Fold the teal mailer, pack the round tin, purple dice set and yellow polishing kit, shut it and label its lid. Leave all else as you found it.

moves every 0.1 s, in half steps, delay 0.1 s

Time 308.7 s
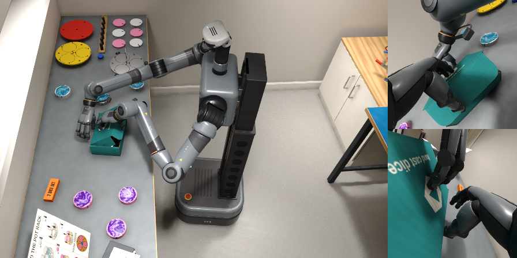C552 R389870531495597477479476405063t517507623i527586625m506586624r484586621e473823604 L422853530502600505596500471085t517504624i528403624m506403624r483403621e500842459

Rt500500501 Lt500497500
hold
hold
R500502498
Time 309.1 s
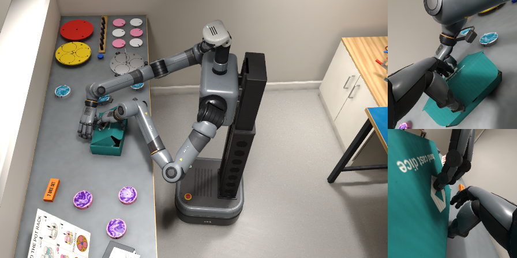C552 R391871532495597477479476405063t516506624i527586625m506586624r484586621e474825606 L422853530502600505596500471084t517504623i528403625m506403624r483403621e500842459

Rt502501500 L502500500t500498500m500503500r500503500
L506502501t500499500m500509500r501509500
L507504504500502500500m500513500r501513500
L503502505t500497500i500502500m500500501r500504500
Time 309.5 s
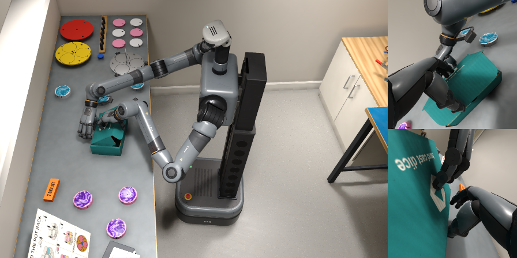C552 R391871531495597477479476405063t517507624i527586625m506586624r484586621e474825606 L422853530501600505596500471083t517504623i528403625m506407624r483409621e500842459

L497502503t500490501i500505501m500501500
L495502503500500500500
Rt499500500 L493502504i500505501m500503500r500500501
R500500502 L491502504t501493501i500505500r500501500
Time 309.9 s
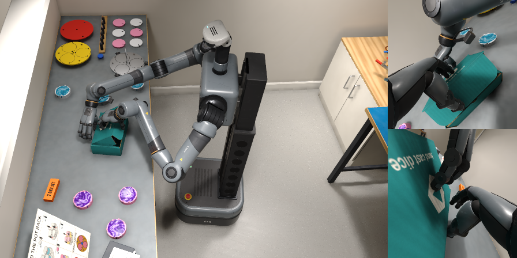C552 R391871531495597477479476405062t517507624i527586625m506586624r484586621e474826606 L422853531501600505596500470077t516500623i528406625m506408624r484411621e500842459

L493502502
L494502501t501493501m500501500r500502500
L493502502m500501500
L493502502t500493500i500503500
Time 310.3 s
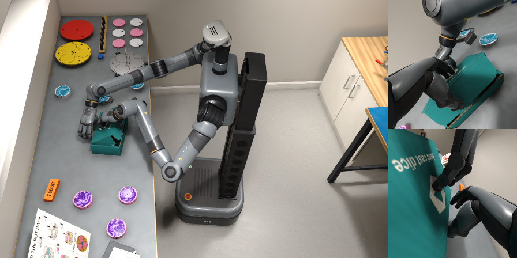C552 R391871531495597477479476405062t516507624i527586625m506586624r484586621e474826607 L420853531501600505596500470073t517499624i528409625m506410625r484413621e499842460

Lm500501500
Rt501500500 L496500501m500501500r500501500
L493500502t501493500i500503500m500502499r500502500
Rt502499500 L493502502t501492500
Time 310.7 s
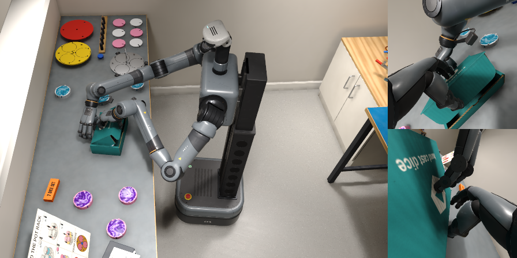C552 R391871531495597477479476405062t516507624i527586625m506586624r484586621e474826606 L420853532501600505595501470070t516497624i527411625m506411625r484414621e498842460

L493502502i500503500m500502500r500502500
Lt501492500i500503500m500502500r500503500
L495502503t501492500i500504500m500503500
Lr500502500
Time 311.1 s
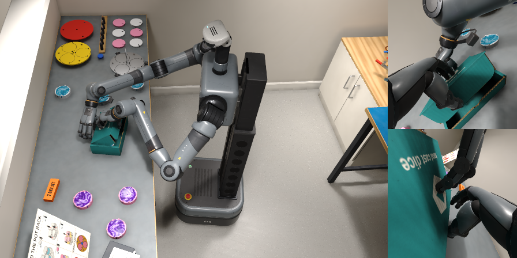C552 R391871531495597477479476405063t516507624i527586625m506586624r484586621e474826606 L419853532501600505595501470066t516495623i527413624m506414624r484417621e497842460

L498504501
L498504501t502492500
Rt502500499
hold
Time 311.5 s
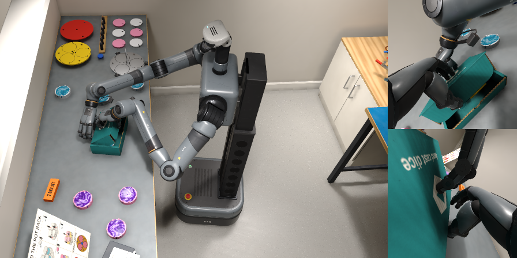C552 R391871531495597477479476405063t516507624i527586625m506586624r484586621e474826606 L418853532501600505595501470063t516494623i527414624m506415624r484418621e497842461

hold
hold
Rt502499501 L505510503502502507500
L509518504505502515500
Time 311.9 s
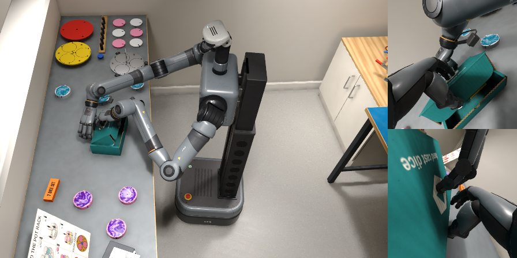C552 R391871531495597477479476405063t517507623i527586625m506586624r484586621e474825606 L418854532499600506595503470062t516493623i527415624m506416624r484418621e498842460

L512522503506502520500
L512524503506500520500
L512524503507500520500
Rt502502500 L510526500507500522500
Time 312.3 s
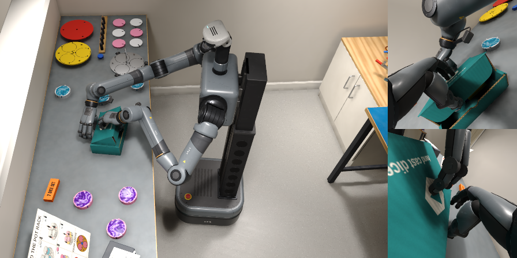C552 R391871532495597477479476405064t517506623i527586625m506586624r484586621e474825606 L420857533485598510594517470061t516493623i527415624m506416624r484418621e505846458

L510526500507500522500
L510524500506500520500
L506516501504502511500t501492500i500504500m500504500r500503500
Rt502501501
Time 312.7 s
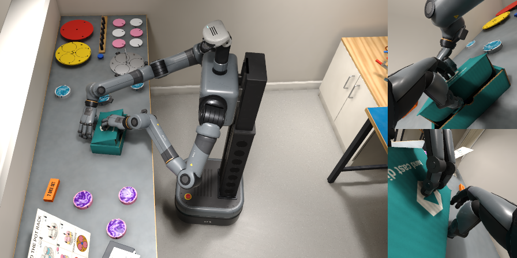C552 R391871532495597477479476405063t517507623i527586625m506586624r484586621e474825606 L422861533470594515590533471061t517492623i527415624m506415624r484418621e517850457

L500506502500500500500
hold
hold
R499500498t502502500 L503506503499500496500t500495500i500502500m500503500
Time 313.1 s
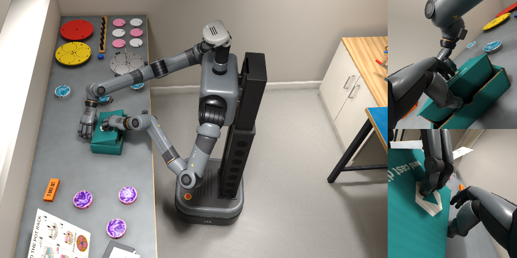C552 R391871532495597477479476405063t517507624i527586625m506586624r484586621e474826606 L422861533469594515589534471059t516492623i527416624m506416624r485421621e519851457

L507506504499500494500t500498500i500501500m500501500
L510508502t500501500i500499500m500499500r500499500
L510508500500500498500t500501500i500499500r500498500
R501500502 L510508500499500496500t500502500i500499500m500499500r500498500
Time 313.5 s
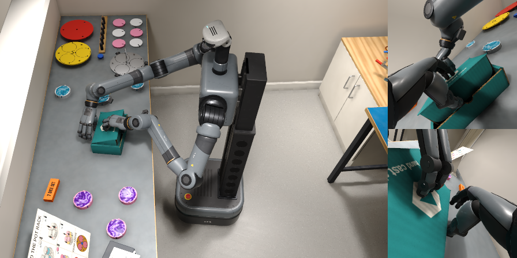C552 R391871531495597477479476405061t519508624i527586625m506586624r484586621e474825606 L423861533470594515590533471063t516492623i527413624m506413624r484419621e519851456

Rt499499499 L510510500496502491500t500503500i500499500m500499500r500498500
L511512498495502486500t500507500i500496500m500496500r499494500
Rt498499500 L511516498494500482500t500507500r499490500
L511520498494500480500t500509500m500498501r499490499
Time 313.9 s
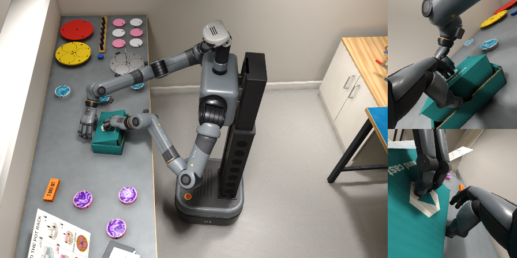C552 R391871531495597477479476405062t518508623i527586625m506586624r484586621e474826607 L425862533476596513592527470066t517492623i528409624m506409624r484414621e518850456

L511522498494500480500t500510500r500495499
L506518499495500486500t500505500i500501501r500500499
L502508500t500499500r500502500
Lt500497500i500501500m500503500
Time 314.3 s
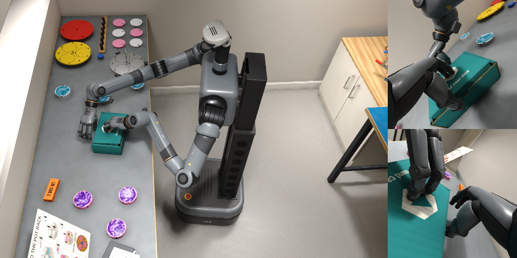C552 R391871531495597477479476405062t517507624i527586625m506586624r484586621e474826607 L426864532485598510594517470077t517500623i528408625m506405624r483408620e514849456

Lm500504501
L500506500499500496500m500505501
L500508500498500491500
L502512500497500487500m500506500
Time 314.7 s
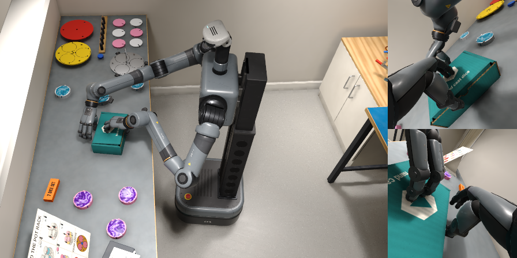C552 R391871531495597477479476405062t517507624i527586625m506586624r484586621e474826607 L426865532487599509594516470074t517498623i528409625m506406625r483409621e514849456

L502514500
R498494501 L502514500m500506500
R491468510 L502514499
R488438524 L502508499
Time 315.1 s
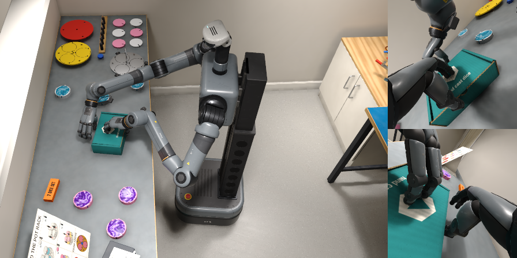C552 R390870532495597477479476405062t517507624i527586625m506586624r484586621e474825607 L426866532490599508594512470073t517498623i528409625m506407624r483409621e512848457

R493420537 L502490499m500506500
R502418552 L502464499500500498500
R512434571 L502432500502500507500m500502500e481482491
R522454588e513510581 L504418501504500511500m500498500
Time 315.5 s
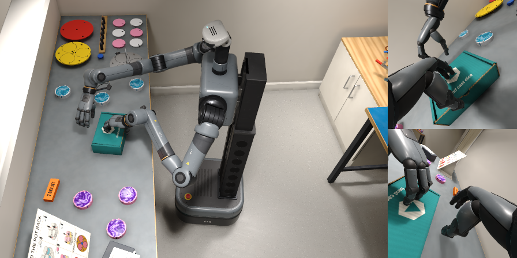C552 R390853541494597477479476405062t517507624i527586625m506586624r484586621e473823614 L427861532490599509594512469071t517498623i528409625m506413624r483409621e511848456

R526466597 L504446501502500507500m500497500
R525474594
R515488559 L498500500
R506496520 Lm500499500
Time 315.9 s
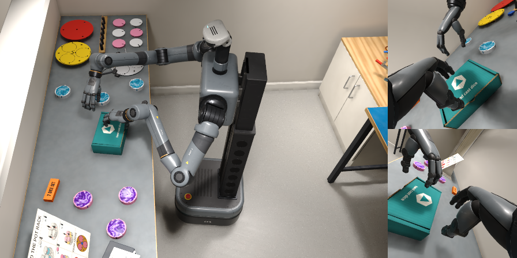C552 R395846561494597477478476405062t517507624i527586625m506586624r484586621e477826631 L427851532485598510594517470072t517498623i528409625m506410624r483409621e509845455

R500500498
L501500496
hold
hold
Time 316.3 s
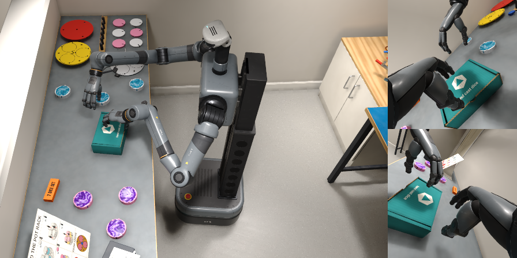C552 R395846561495597477479476405062t517507624i527586625m506586624r484586621e477826633 L427851532485598510594517470072t517498623i528409625m506409624r483409621e509845455

R501500502 L501500504
R501500502 L501500504
L501498502
hold
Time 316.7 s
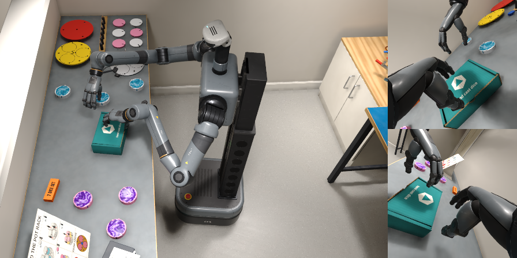C552 R395846561495597477479476405062t517507624i527586625m506586624r484586621e478826633 L427851532486598510594517470072t517498623i528409625m506409624r483409621e509845455

hold
L500500500
B500500499
B498500493
B496500484
B495500474
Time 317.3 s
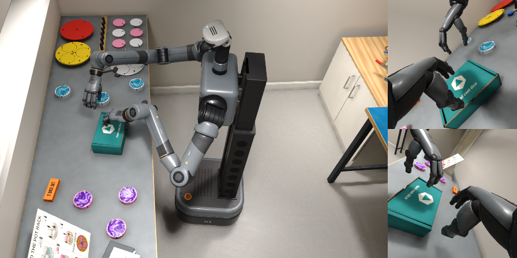C552 R396846563495597477478476406062t517507624i527586625m506586624r484586621e480826635 L427851534486598510594517469072t517498623i528409625m506409624r483409621e508845456

R503496505 B493500466
L501500504 B491500459
R501500502 B490500452
R502500500 B488501446
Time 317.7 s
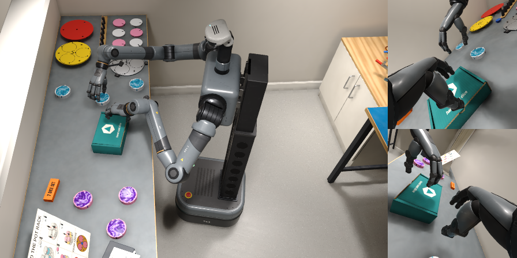C552 R400846577493597477469476408062t517507624i527586625m506586624r484586621e489826641 L428851545487598512590517461072t517498623i528409625m506409624r483409621e502845461

B487501440
B485501434
R501498502 L501498502 B484501429
B483501424
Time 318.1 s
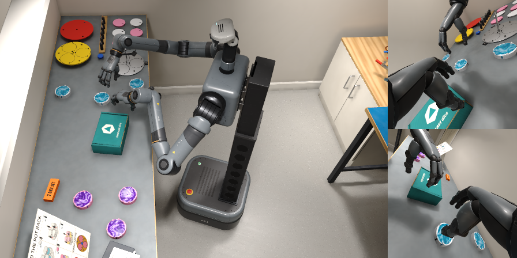C552 R413846608488597479452476416062t517507624i527586625m506586624r484586621e517826654 L435851571489598514581517444072t517498623i528409625m506409624r483409621e489845475

B483501420
R502500500 B482502418
B482502416
B482502416
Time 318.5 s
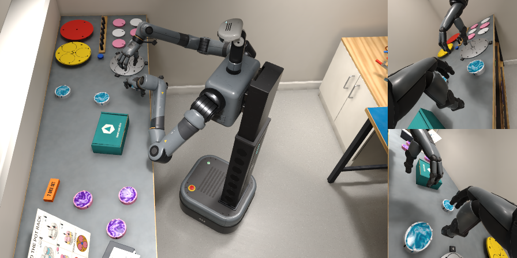C552 R434846636484597482435476428062t517507624i527586625m506586624r484586621e541826659 L447851596492598516567517428072t517498623i528409625m506409624r483409621e481845488

B481502416
L500500500502502500500 B481502416
B482502418
B483502422
